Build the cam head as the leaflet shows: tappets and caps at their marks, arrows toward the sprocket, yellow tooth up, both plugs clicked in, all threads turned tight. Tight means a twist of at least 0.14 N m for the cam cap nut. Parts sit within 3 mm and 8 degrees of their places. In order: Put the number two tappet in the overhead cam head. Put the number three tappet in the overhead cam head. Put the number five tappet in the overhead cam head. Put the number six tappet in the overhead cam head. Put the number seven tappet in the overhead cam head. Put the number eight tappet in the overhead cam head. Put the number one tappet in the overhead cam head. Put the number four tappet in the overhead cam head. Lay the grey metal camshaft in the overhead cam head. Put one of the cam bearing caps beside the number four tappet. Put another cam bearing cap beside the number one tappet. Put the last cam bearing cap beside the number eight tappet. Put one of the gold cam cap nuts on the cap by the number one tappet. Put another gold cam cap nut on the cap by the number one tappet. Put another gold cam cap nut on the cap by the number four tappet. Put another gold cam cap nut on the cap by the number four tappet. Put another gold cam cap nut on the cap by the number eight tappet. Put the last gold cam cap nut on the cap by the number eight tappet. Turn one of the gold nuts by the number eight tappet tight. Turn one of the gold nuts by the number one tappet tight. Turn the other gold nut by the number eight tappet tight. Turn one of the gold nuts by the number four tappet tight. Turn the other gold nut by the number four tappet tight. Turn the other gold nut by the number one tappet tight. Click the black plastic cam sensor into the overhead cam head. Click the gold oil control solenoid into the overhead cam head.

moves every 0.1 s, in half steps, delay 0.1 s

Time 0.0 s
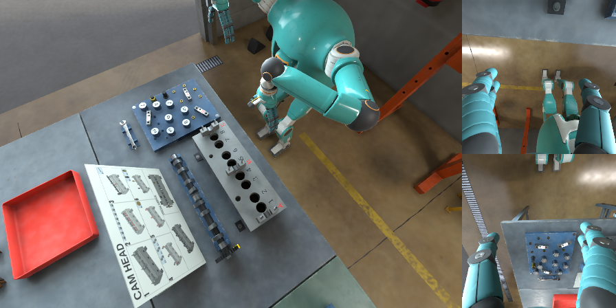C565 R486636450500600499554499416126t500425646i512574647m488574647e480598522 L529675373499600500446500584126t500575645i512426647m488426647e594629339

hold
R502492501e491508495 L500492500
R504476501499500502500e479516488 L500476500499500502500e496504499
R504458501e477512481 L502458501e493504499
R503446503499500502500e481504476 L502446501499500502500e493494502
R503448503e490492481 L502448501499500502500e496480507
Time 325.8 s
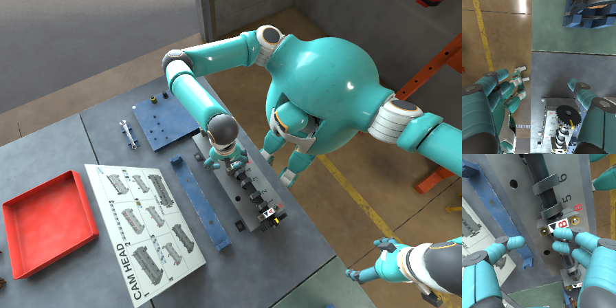C565 R492660311501600499598499520040t500471630i512528631m488527631e456615376 L582645242500600500415500448095t500557645i512444646m488445647e651597265

hold
hold
R501490498500464500500e503492499
R502482496500426500500e504490495
R505488494500410500500
R506502492500410500500
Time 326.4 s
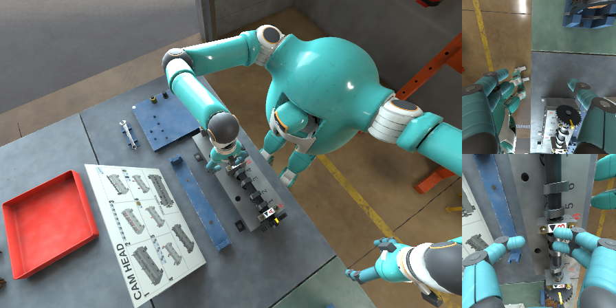C565 R493657311501600499585500553040t500471630i512528631m488527631e456614376 L582645242500600500415500448095t500557645i512444646m488444647e651597265

R505512494500416500500
R504518495500428500500
R501512498500458500500
hold
R500500500500498500500
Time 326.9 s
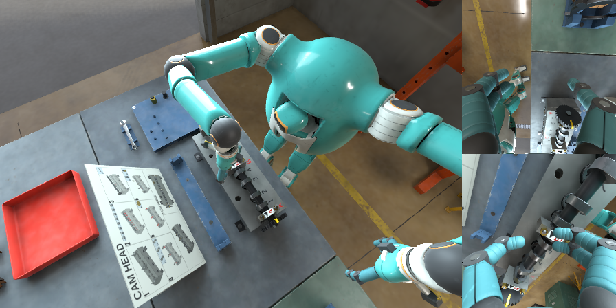C565 R494660310501600500540500592040t500471630i512528631m488527631e457618373 L582645242500600500415500448095t500557645i512444646m488444647e651597265

hold
hold
R495502491
R492506483
R491512481
R494516484
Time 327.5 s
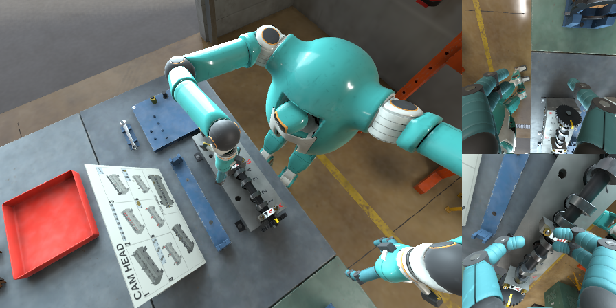C565 R493661308501600500540500592040t500471630i512528631m488527631e457618372 L582645242500600500415500448095t500557645i512444646m488444647e651597265

R497514492
R499508497
R503506499
R503506499
R497504501
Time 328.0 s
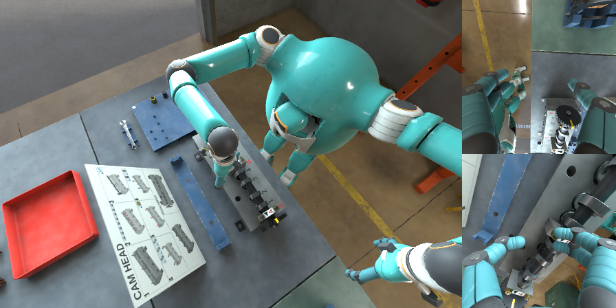C565 R492664306501600500540500592040t500471630i512528631m488527631e458620371 L582645242500600500415500448095t500557645i512444646m488444647e651597265

R495502502
R497502501
R503504499
R503506499m500501500
R500508500500504500500
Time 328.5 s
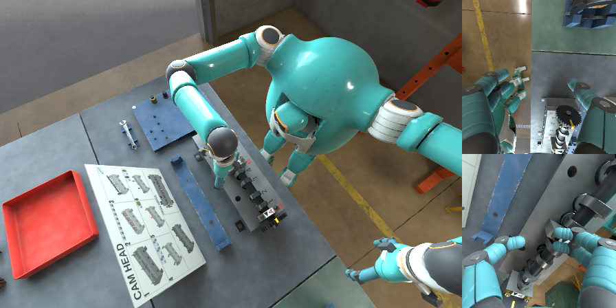C565 R492665306501600500540500592040t500471630i512528631m488527630e458620371 L582645242500600500415500448095t500557645i512444646m488445647e651597265

R495504502500522500500e497494507
R491504505500540500500
R490504507500550500500i500500501
R490504508500550500500
R491504509499550502500
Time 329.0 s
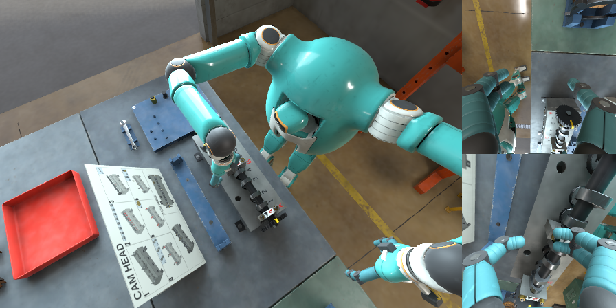C565 R491665306501600500558500582040t500471630i512528630m488528630e457620373 L582645242500600500415500448095t500557645i512444646m488445647e651597265

R491504509499552502500
R493504510500552500500
R493504510500550500500i500501502
R495504511502550501500
R494504513502550501500i500502502e494492513
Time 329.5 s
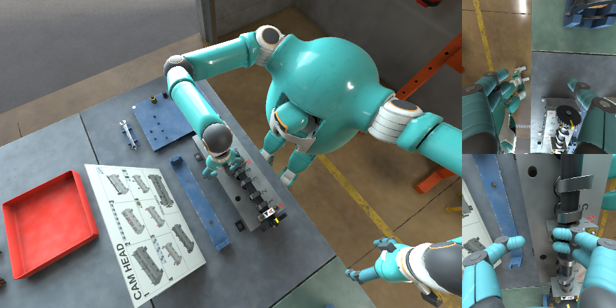C565 R489665309501600499591499542040t500471630i512527630m488528630e456620376 L582645242500600500415500448095t500557645i512444646m488445647e651597265

R496504514500550500500
R497504512499548502500
R499504508502530501500
Ri500503502
Rm500499501
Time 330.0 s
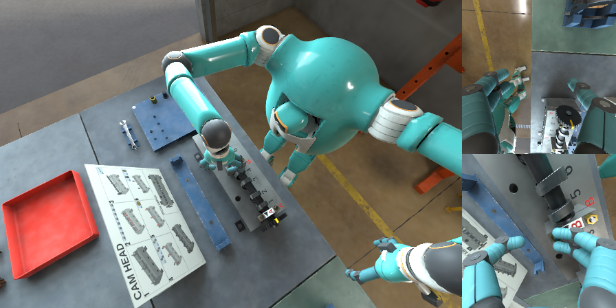C565 R488665311501600499600499503040t500471630i512527630m488529631e454618378 L582645242500600500415500448095t500557645i512444646m488444647e651597265

hold
R498504504499504502500
R499504506499522502500i500504501m500499500
R501504512502542501500
R502504514502550501500m500498500
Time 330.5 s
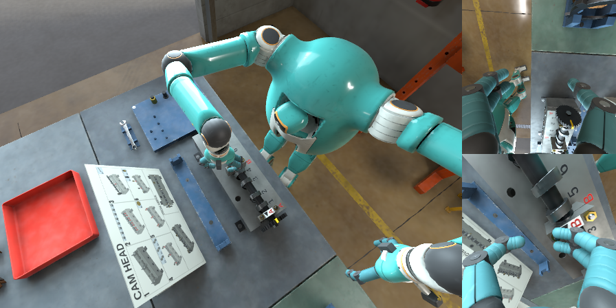C565 R488665312501600499600499491040t500471630i512527631m488529631e454618379 L582645242500600500415500448095t500557645i512444646m488445647e651597265

R503504512502548501500
R502504510502530501500i500505501
Rm500497500
hold
hold
R503504508500524500500
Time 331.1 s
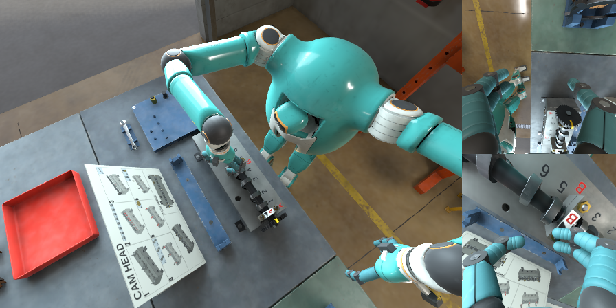C565 R488665314501600499594499465040t500471630i512527630m488529631e454618380 L582645241500600500415500448095t500557645i512444646m488445647e651597265

R504504511500544500500i500506502m500496500
R502504510502532501500e500492504
R502504505503514499500i500507502
Rm500495500
Rm500494499
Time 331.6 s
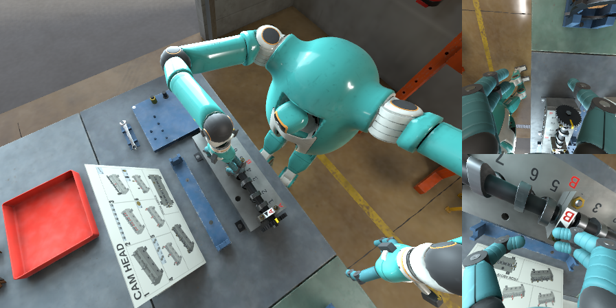C565 R489665315501600499585499447040t500471630i512527631m488530631e453616381 L582645242500600500415500448095t500557645i512444646m488444647e651597266

R501504503502506501500
R504504506502522501500i500508501
R507504510503542499500m500493499
R508504510503552499500
R508504510503550499500m500492499
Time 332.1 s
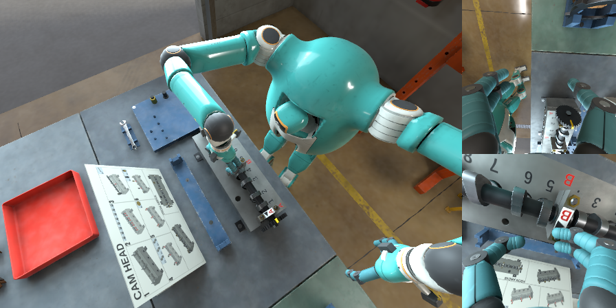C565 R489665316501600499575499434040t500471630i512526630m488530631e453616382 L582645242500600500415500448095t500557645i512444646m488445647e651597265

R506504507503532499500i500510502
Rm500489499
Ri500510502m500488498
R498504504502502501500m500488498
Rm500488498
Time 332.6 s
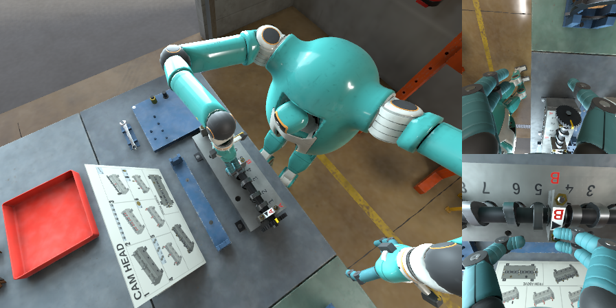C565 R491665317501600499558498419042t500471630i512528630m488531631e453616382 L582645241500600500415500448095t500557645i512444646m488444647e651597265

Rm500487497
R498504504503498499500i500507502
R495504502502484501500m500486497
R495502502502472501500i500498500m500489497
R496494498500476500500i500494499m500500499
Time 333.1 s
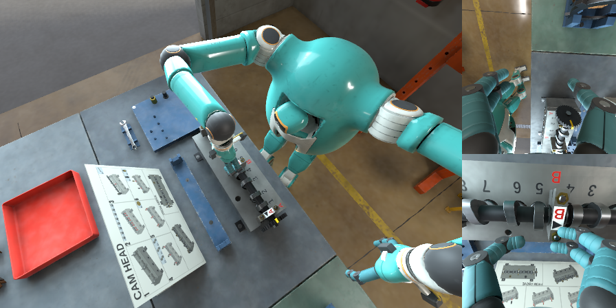C565 R490666317501600499562499421040t500471630i512535632m488522629e453616382 L582645241500600500415500448095t500557645i512444646m488445647e651597265

R499488497500486500500i500493499m500507502
R499482497i500496499m500509502
R502478496i500498499
R509482491
R516488485
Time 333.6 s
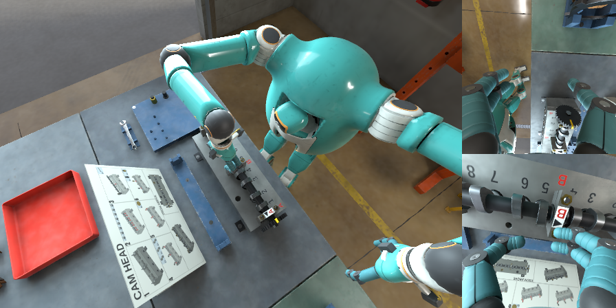C565 R490662316501600499571499429039t500471630i512529631m488526630e453615381 L582645242500600500415500448095t500557645i512444646m488444647e651597266

R516494485
R509498489
hold
hold
hold
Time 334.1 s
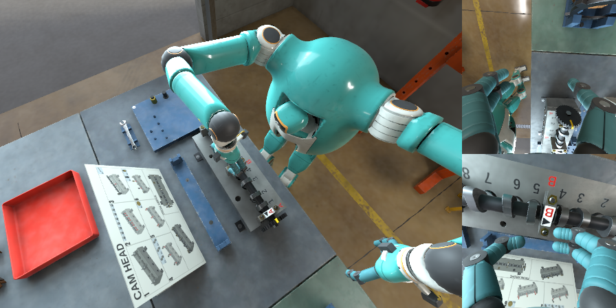C565 R493660313501600500571499429040t500471630i512528631m488527630e455614378 L582645242500600500415500448095t500557645i512444646m488444647e651597265

hold
R501498498500466500500e501496498
R501494494500432500500
R501492494500422500500
R501492494500422500500
R500494491500420500500
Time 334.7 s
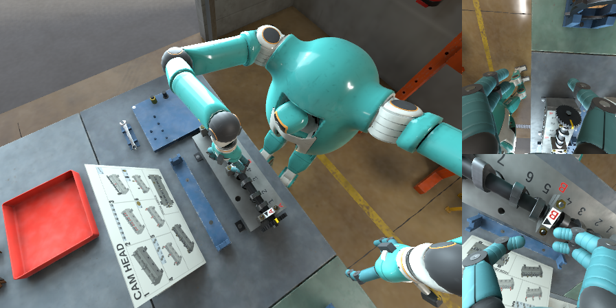C565 R493659313501600500593499462040t500471630i512528631m488527630e456614377 L582645242500600500415500448095t500557645i512444646m488445647e651597265

R500498489500420500500
R500502491498422499500e502504495
R501506494498424499500
R501508498500424500500
R500510500500430500500
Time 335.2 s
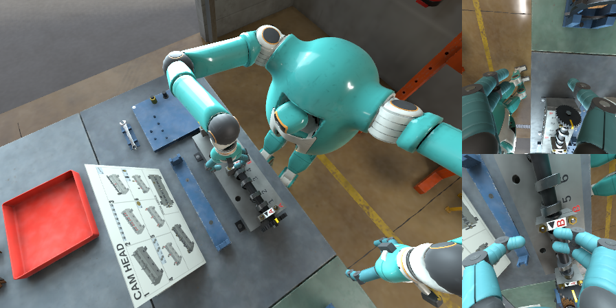C565 R493659310501600499594499535040t500471630i512528631m488527630e456616375 L582645242500600500415500448095t500557645i512444646m488444647e651597265

R501506498500458500500
hold
R500500500
hold
hold
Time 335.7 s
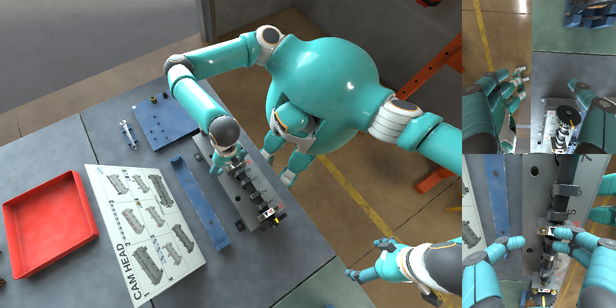C565 R493660310501600500577500564040t500471630i512528631m488527630e456618374 L582645242500600500415500448095t500557645i512444646m488445647e651597265

hold
R492502494
R483506488
R482512485
R486514487
R492514494
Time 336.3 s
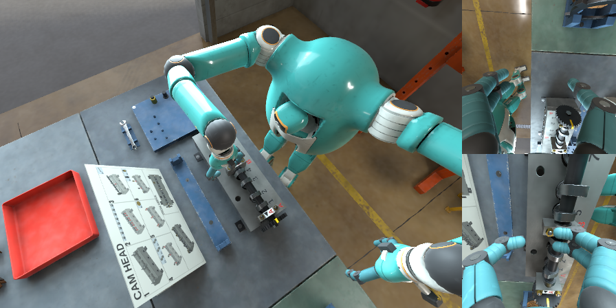C565 R490661308501600500577499564040t500471630i512528631m488527630e457619374 L582645242500600500415500448095t500557645i512444646m488444647e651597265

R496510498
R501508498
R503506497
R499504502
R496502505
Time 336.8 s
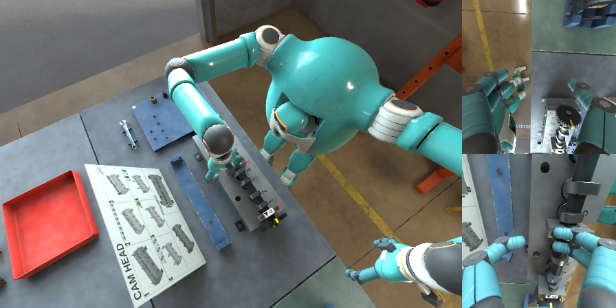C565 R490664307501600499577500564040t500471630i512528631m488527630e457620373 L582645242500600500415500448095t500557645i512444646m488445647e651597265

R499502502
R503504497
R502506496
R497506501500504500500
R496504505500522500500
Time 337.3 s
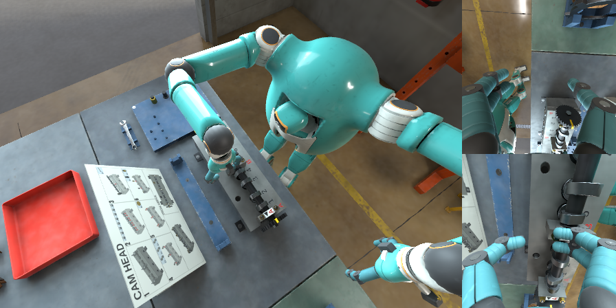C565 R489665307501600500577500564040t500471630i512528630m488527630e456621373 L582645242500600500415500448095t500557645i512444646m488445647e651597265

R494502508500542500500
R495502511500550500500e494492513
R495502511500548500500i500501501
R497502507502530501500m500500501
R498502504502512501500
